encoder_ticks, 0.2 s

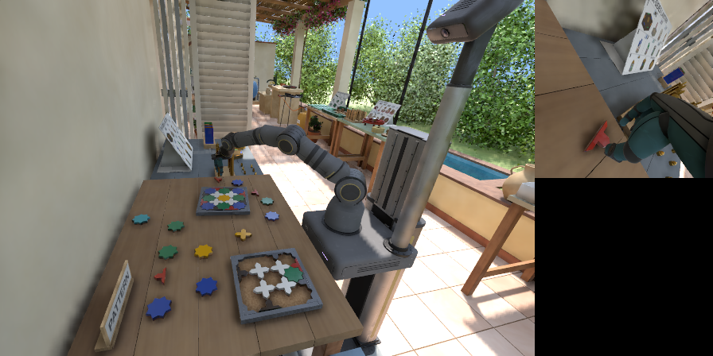R joints 32 54 -24 60 2 35 30, 479 -467 49, 0 0 -100, 31 -95 0, 20, tips 12 17 105, 12 62 105, 5 36 62. Torso joints 526. Base. Camera 555 651 561, -25 -87 -43, -97 25 7
2411,2662,1777,2733,2066,2452,2388,20,12,17,105,12,62,105,5,36,62,526,0,0,2048

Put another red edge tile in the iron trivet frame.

2410,2675,1777,2739,2067,2433,2392,20,12,17,104,12,62,105,5,36,62,526,0,0,2048
